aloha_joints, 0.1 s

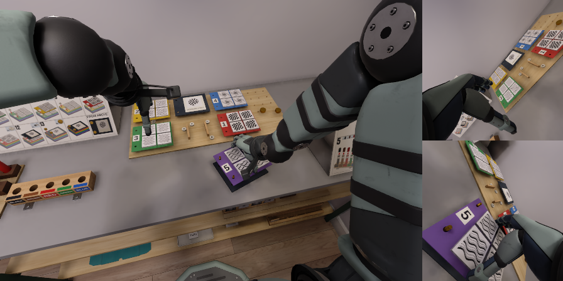R joints 148 2 -2 135 -7 24 -24, 446 -194 859, 5 -11 -99, 95 31 1, 81, tips 12 -20 98, 17 96 100, 3 98 101, -13 108 93. L joints 158 13 53 109 53 -19 3, 476 61 1069, 0 0 -100, -100 0 0, 81, tips 13 10 103, 18 -89 104, 3 -89 105, -11 -90 102. Torso joints 646. Base. Camera 129 -16 1374, 62 -13 -77, -21 -98 0
[2.754, 0.222, 0.927, 1.911, 0.927, -0.335, 0.055, 1.00, 0.013, 0.010, 0.103, 0.018, -0.089, 0.104, 0.003, -0.089, 0.105, -0.011, -0.090, 0.102, 2.587, 0.041, -0.028, 2.354, -0.120, 0.425, -0.414, 1.00, 0.012, -0.020, 0.098, 0.017, 0.096, 0.100, 0.003, 0.098, 0.101, -0.013, 0.108, 0.093, 0.646, 0.000, 0.000, 0.000]

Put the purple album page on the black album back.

[2.753, 0.222, 0.927, 1.909, 0.927, -0.335, 0.054, 1.00, 0.013, 0.010, 0.103, 0.018, -0.089, 0.104, 0.003, -0.089, 0.105, -0.011, -0.090, 0.102, 2.535, 0.045, -0.027, 2.343, -0.123, 0.465, -0.421, 1.00, 0.012, -0.012, 0.101, 0.018, 0.090, 0.102, 0.003, 0.092, 0.103, -0.013, 0.108, 0.093, 0.646, 0.000, 0.000, 0.000]
